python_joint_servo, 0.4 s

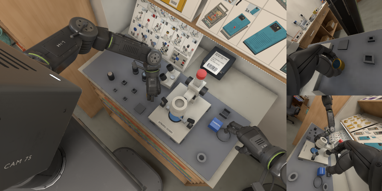R joints 111 84 -131 121 128 -33 -61, 407 -233 269, 9 24 -97, 36 90 26, 45, tips 12 11 104, 20 68 105, 5 68 105, -8 34 55, -18 33 50. L joints 64 31 -105 70 118 -63 -111, 428 133 32, 0 1 -100, 70 71 1, 29, tips 13 -17 104, 20 -59 106, 6 -58 105, -8 -34 52, -17 -34 47. Torso joints 847. Base. Camera 144 -141 883, 28 32 -91, 68 -73 -5
right.servo_j([1.945, 1.459, -2.286, 2.113, 2.238, -0.577, -1.071])
right.gripper.move(0.045)
right.move_thumb(0.012, 0.011, 0.104)
right.move_index(0.020, 0.068, 0.105)
right.move_middle(0.005, 0.068, 0.105)
right.move_ring(-0.008, 0.034, 0.055)
right.move_little(-0.018, 0.033, 0.050)
left.servo_j([1.115, 0.541, -1.835, 1.214, 2.068, -1.095, -1.934])
left.gripper.move(0.029)
left.move_thumb(0.013, -0.017, 0.104)
left.move_index(0.020, -0.059, 0.106)
left.move_middle(0.006, -0.058, 0.105)
left.move_ring(-0.008, -0.034, 0.052)
left.move_little(-0.017, -0.034, 0.047)
torso.move(0.847)
base.move(0.000, 0.000, 0.000)

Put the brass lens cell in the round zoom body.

right.servo_j([1.945, 1.460, -2.286, 2.113, 2.239, -0.578, -1.071])
right.move_thumb(0.012, 0.010, 0.104)
right.move_ring(-0.008, 0.034, 0.054)
right.move_little(-0.017, 0.033, 0.049)
left.servo_j([1.245, 0.610, -1.839, 1.427, 2.061, -1.110, -1.775])
left.gripper.move(0.015)
left.move_thumb(0.014, -0.032, 0.101)
left.move_index(0.019, -0.053, 0.103)
left.move_middle(0.005, -0.050, 0.102)
left.move_ring(-0.008, -0.034, 0.050)
left.move_little(-0.018, -0.034, 0.044)
